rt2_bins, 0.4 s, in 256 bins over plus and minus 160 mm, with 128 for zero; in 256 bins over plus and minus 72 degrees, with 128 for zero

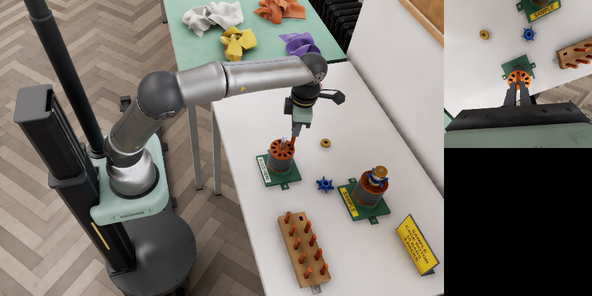R 534 -98 198, 0 0 -100, -33 -94 0, 7. Base. Camera 176 -701 976, 14 60 -79, 97 -23 0

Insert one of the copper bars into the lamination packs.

0 128 127 124 128 128 128 255 128 128 128
